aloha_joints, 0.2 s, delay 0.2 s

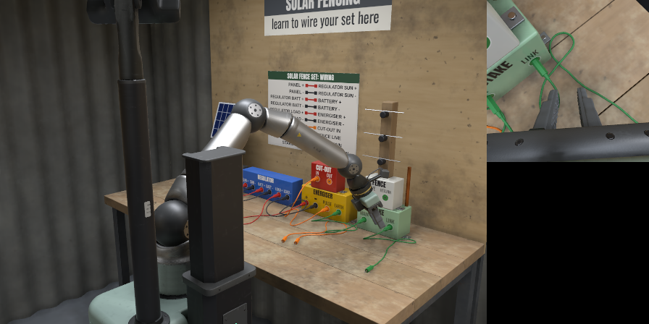R joints 77 48 -38 87 34 28 -2, -142 -664 84, -27 -41 -87, -83 56 -1, 25. Torso joints 485. Base. Camera -844 588 630, 71 -66 -24, -68 -73 -1
[1.350, 0.836, -0.667, 1.515, 0.601, 0.486, -0.027, 0.22, 0.485, 0.000, 0.000, 0.000]

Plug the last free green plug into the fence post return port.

[1.088, 1.059, -1.111, 1.491, 0.592, 0.818, 0.815, 0.22, 0.485, 0.000, 0.000, 0.000]
